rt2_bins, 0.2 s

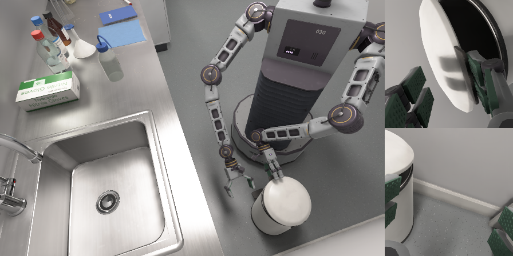R 690 -13 435, 54 65 -53, 76 -65 -1, 112. L 522 113 437, 58 66 -47, -31 -35 -88, 55. Camera 1086 -17 1529, -48 -32 -82, -47 88 -6

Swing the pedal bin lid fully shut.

0 128 128 128 128 128 128 0 124 123 102 139 118 127 131
